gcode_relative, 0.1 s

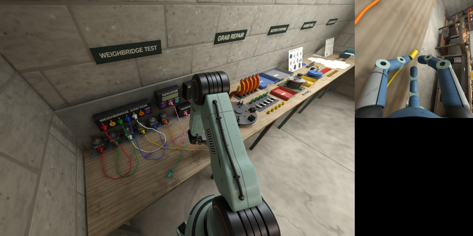R 269 -327 885, -29 -76 -58, -92 5 40, 21, tips 0 -19 146, 16 9 146, -16 9 147. Base. Camera 40 167 1567, 62 -38 -69, -52 -85 0

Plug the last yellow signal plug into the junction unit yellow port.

G91 G1 X-0.9 Y-3.8 Z-4.9 A0.0 B0.0 C0.0 S21.3
